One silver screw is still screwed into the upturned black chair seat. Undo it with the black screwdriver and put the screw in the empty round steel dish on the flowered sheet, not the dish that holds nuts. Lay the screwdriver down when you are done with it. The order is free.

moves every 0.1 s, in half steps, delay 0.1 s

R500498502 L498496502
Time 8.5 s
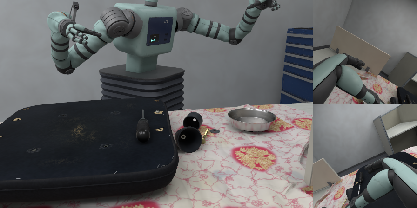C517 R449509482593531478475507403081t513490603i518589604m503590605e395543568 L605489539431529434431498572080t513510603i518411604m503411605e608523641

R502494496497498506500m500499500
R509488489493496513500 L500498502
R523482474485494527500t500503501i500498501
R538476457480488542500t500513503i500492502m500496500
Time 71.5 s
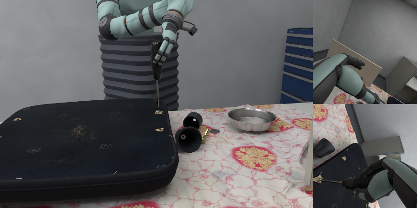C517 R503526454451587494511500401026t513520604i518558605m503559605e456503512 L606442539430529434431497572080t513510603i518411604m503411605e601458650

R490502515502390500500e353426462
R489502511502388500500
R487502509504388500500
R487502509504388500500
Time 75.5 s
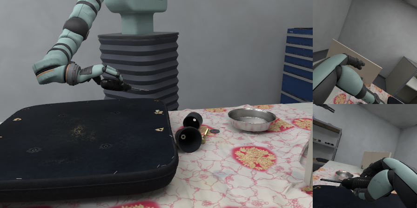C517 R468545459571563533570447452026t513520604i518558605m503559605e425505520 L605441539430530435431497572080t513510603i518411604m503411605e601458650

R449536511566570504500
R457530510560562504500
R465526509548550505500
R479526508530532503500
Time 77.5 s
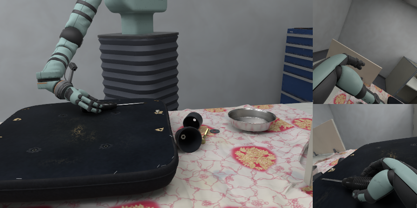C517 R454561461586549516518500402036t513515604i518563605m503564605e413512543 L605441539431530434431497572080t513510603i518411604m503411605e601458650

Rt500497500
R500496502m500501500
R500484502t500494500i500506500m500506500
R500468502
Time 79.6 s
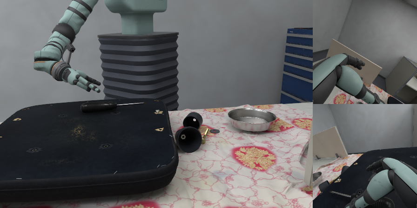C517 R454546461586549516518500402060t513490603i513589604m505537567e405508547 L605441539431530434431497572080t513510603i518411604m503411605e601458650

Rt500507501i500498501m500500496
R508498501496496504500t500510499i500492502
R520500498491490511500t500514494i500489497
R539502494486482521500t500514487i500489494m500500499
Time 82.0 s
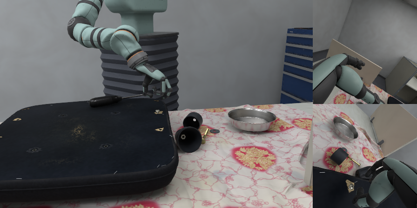C517 R501555453500600500587500451018t514518591i514561591m505536563e430503516 L605441539431530434431497572080t513510603i518411604m503411605e601458650

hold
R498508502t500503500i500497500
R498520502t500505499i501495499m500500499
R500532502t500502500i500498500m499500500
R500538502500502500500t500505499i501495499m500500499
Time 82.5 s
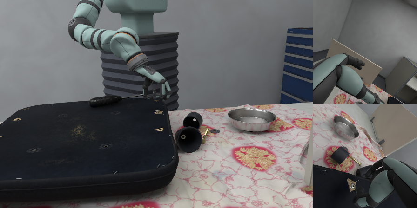C517 R500558453500600500587500451015t514520591i514558591m505536562e431504517 L605441539431530434431497572080t513510603i518411604m503411605e601458650

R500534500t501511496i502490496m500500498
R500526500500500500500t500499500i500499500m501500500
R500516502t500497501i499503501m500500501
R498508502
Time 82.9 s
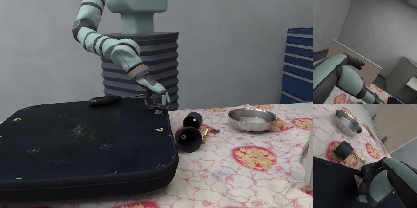C517 R501566453500600500587500451004t515528588i516551589m505536561e434506517 L605441539431530434431497572080t513510603i518411604m503411605e601458650

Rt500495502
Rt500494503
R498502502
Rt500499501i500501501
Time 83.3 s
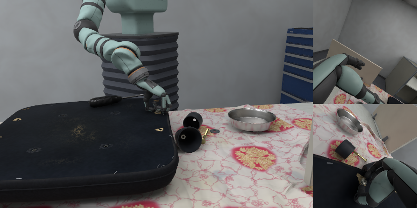C517 R501567453500600500587500451012t514522590i514557591m505536562e435506517 L605441539431530434431497572080t513510603i518411604m503411605e601458650

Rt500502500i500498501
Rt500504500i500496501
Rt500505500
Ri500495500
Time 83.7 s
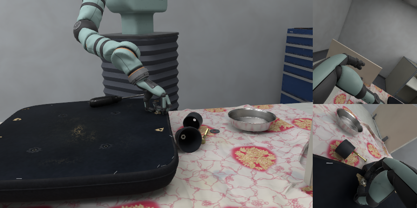C517 R501567453500600500587500451009t514523590i515555591m505536562e435506518 L605441539430530434431497572080t513510603i518411604m503411605e601458650

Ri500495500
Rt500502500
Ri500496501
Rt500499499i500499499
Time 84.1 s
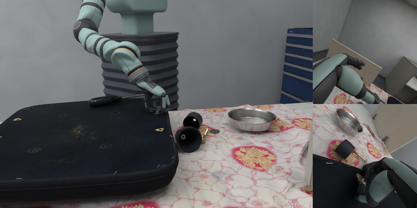C517 R501567453500600500587500451005t514526591i515551591m505536562e435506518 L605441539431530434431497572080t513510603i518411604m503411605e601458650

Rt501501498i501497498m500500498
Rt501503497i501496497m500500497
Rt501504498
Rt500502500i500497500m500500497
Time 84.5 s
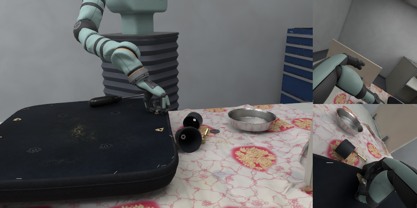C517 R500567453500600500587500451004t515527589i516549590m505536560e435506518 L605441539430530434431497572080t513510603i518411604m503411605e601458650

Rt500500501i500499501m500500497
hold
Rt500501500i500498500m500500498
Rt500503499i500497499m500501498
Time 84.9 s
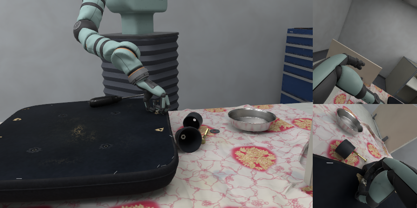C517 R500567453500600500587500451004t515526590i515549591m505537557e435506518 L605441539431530434431497572080t513510603i518411604m503411605e601458650

R500492502
R498486502t500504498m500500498
R498480502t500503499m500500498
R498474502t500501499i500499499
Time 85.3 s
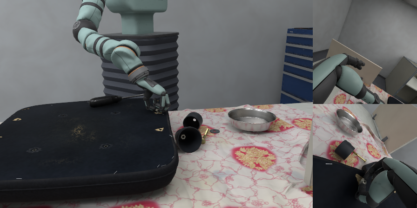C517 R500566453500600500587500451004t515527590i515549591m505537555e434506517 L605441539430530434431497572080t513510603i518411604m503411605e601458650

R500464502t500501500i500498499m500500501e494498499
R500456502i500498500
R500458502m500500502
R500462502
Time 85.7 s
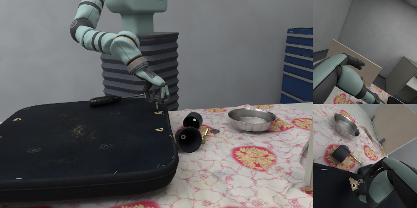C517 R500558453500600500587500451003t514527590i515548591m505537555e432505517 L605441539430530434431497572080t513510603i518411604m503411605e601458650

R500476502
hold
hold
R508494503500500498500
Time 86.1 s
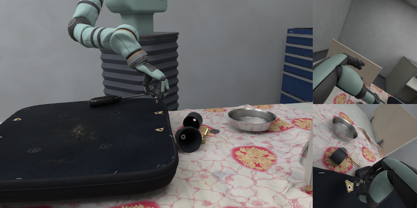C517 R501555453500600500587500451003t514527590i515548591m505537556e431504516 L605441539431530434431497572080t513510603i518411604m503411605e601458650

R522492506500502498500
R541488510498502498500
R559484514496504496500
R577480515495506493500
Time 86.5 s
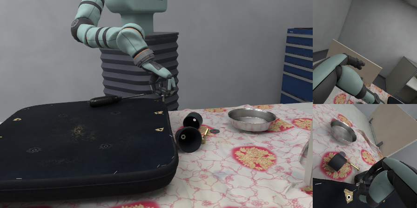C517 R507553454502600499586498450003t514527590i515548591m505537556e434504516 L605441539431530434431497572080t513510603i518411604m503411605e601458650

R593476519495506493500
R601474520495506491500
R601474520495504491500
R601474520495506491500
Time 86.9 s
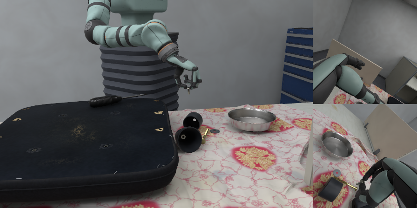C517 R528549457507600496584492446003t514527590i515548591m505537556e446506516 L605441539431530434431497572080t513510603i518411604m503411605e601458650

R601474520495506491500
R601472520495506491500m500500501
R601472520495506491500t501503499i501498499
R601474520495506491500i501497499m500500499
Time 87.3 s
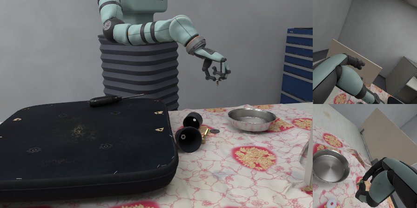C517 R551544460512599492581485443003t514527590i515548592m505537556e463505517 L605441539431530434431497572080t513510603i518411604m503411605e601458650

R595476519495506493500
R581478518495504493500t500504498i500496498
R565482514495504493500t500504499
R543486510
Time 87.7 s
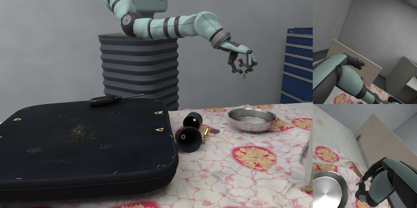C517 R571540463517598488578479440002t515528590i515548592m505537555e480500518 L606442539431530434431497572080t513510603i518411604m503411605e601458650

R525490508498502498500
R510494503
R502494502
R498496502
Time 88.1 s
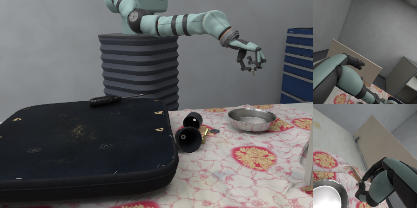C517 R576539464518597486576478439002t515528590i515548592m505537555e486498520 L606441539431530434431497572080t513510603i518411604m503411605e601458650

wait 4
R496496500
hold
hold
hold
R498502502 L498502502
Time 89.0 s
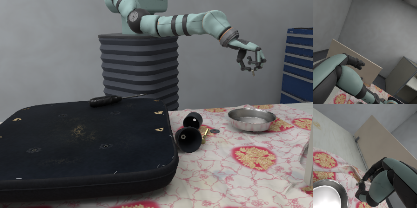C517 R576539464518597486576478439002t515528590i515548592m505537555e486497519 L606441539430530434431497572080t513510603i518411604m503411605e601458650

R498514502e508516505 L498514500e502514498
R498530502e507540507 L498530500e506526501
R498546502e506554505 L498544500e508540501
R500550500e506552503 L500550500e506546501
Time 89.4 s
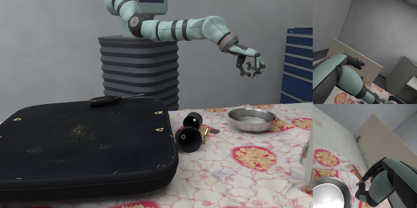C517 R576544464518598487576478439002t515528590i515548592m505537555e486502520 L606447539431530434431497572080t513510603i518411604m503411605e601461651

R498546500500500500500e506548503 L500546500e506544501
R498538502e504548500 L498538502e506540501
R498532502e504548498 L496532504e508538499
R496534502e504550500 L494534501e508540499
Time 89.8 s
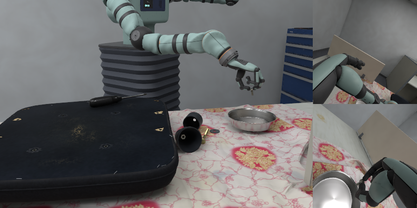C517 R576555464517598487577478440002t515528590i515548592m505537555e487513521 L606458539431530434431497572080t513510603i518411604m503411605e603470651

R498532502e504550500 L496532502e508538499
R498532502e504550500 L496532502e510538499
R498524500e504550500 L496524502e510534499
Re504536500 L496510504e508520499
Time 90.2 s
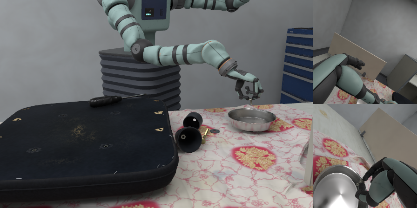C517 R576563464517598487577478439002t515528590i515548592m505537555e487525521 L606466539431530434431497572080t513510603i518411604m503411605e605479652

L494498503e504506498
Le500498498
hold
hold
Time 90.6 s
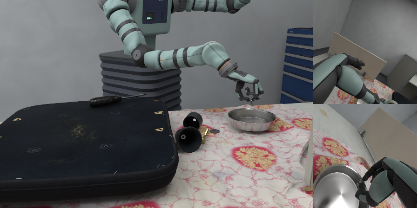C517 R576563464518598486576478440002t515528590i515548592m505537555e487530522 L605466539431530434431498572080t513510603i518411604m503411605e606481652

L500500500
R500512500
R498528502
R496544502498500500500
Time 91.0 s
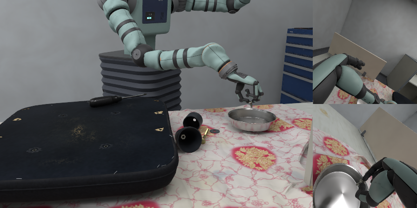C517 R576566464517598487577478440002t515528590i515548592m505537555e487530522 L606466539431530434431497572080t513510603i518411604m503411605e606481652

R496554502
R498550502
R498538502
R498522502
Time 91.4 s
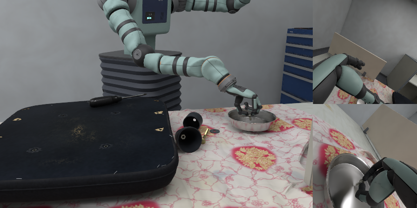C517 R576577464517597486577477440002t515528590i515548592m505537555e488530522 L606466539431530434431497572080t513510603i518411604m503411605e606481652

R498512502
hold
hold
Ri501495499
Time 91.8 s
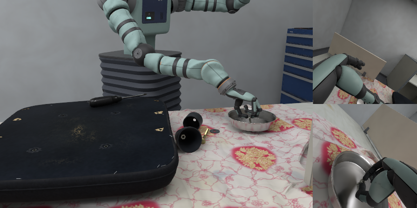C517 R576578464518597485576477440003t514528590i515549591m505537555e488530522 L605466539431530434431498572080t513510603i518411604m503411605e606481652

Rt501504498
Rt500503499i500497500
Rt500501500i500499500
Rt500499501i500501500
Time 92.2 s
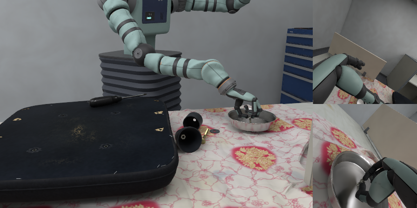C517 R576578464518597485576477440003t514528590i515549591m505537555e489530522 L606466539431529434431497572080t513510603i518411604m503411605e606481652

hold
Rt500497500i500502500
Rt500496500i499505500m500500501
Ri499505500m500499504
